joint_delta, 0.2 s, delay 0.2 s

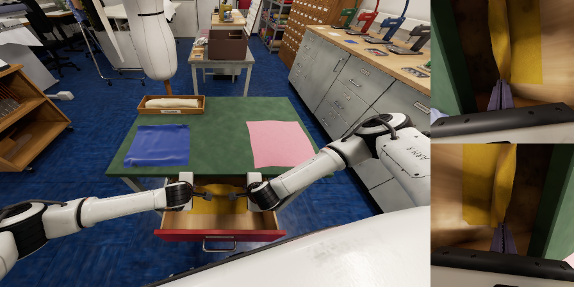R joints 71 43 -126 121 -162 72 32, 382 -224 667, 47 -13 -88, 84 -23 48, 2. L joints 55 21 -99 100 -156 69 170, 443 10 667, 46 -14 -88, -85 22 -48, 2. Torso joints 324. Base. Head -14 49. Camera 146 -19 1290, 64 -16 -75, -25 -97 0

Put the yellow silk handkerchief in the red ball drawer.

R494501502508523491495498 L496506503511530512489498 B500500500 E500500
